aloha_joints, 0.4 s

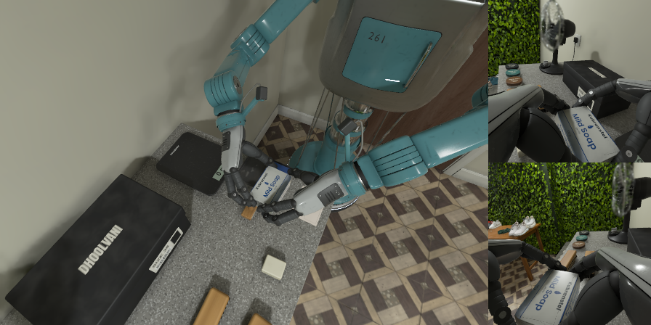R joints 56 28 -34 72 69 -53 35, 656 -143 1043, 3 75 -66, 100 -5 0, 88, tips 14 -6 124, 21 97 125, 4 97 125. L joints 85 2 -84 42 99 -34 38, 656 -102 1047, -14 -72 -68, -99 14 5, 96, tips 14 9 124, 21 -104 125, 4 -103 125. Torso joints 353. Camera 888 -46 1512, -47 -28 -84, -48 88 -3
[1.478, 0.029, -1.463, 0.735, 1.723, -0.585, 0.670, 1.00, 0.014, 0.009, 0.124, 0.021, -0.104, 0.125, 0.004, -0.103, 0.125, 0.986, 0.491, -0.596, 1.262, 1.209, -0.925, 0.613, 0.92, 0.014, -0.006, 0.124, 0.021, 0.097, 0.125, 0.004, 0.097, 0.125, 0.353]

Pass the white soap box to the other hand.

[1.481, 0.043, -1.462, 0.750, 1.721, -0.589, 0.673, 1.00, 0.014, 0.010, 0.123, 0.021, -0.105, 0.124, 0.004, -0.104, 0.125, 0.987, 0.492, -0.596, 1.264, 1.207, -0.924, 0.616, 0.77, 0.015, 0.013, 0.127, 0.021, 0.086, 0.127, 0.004, 0.089, 0.126, 0.353]
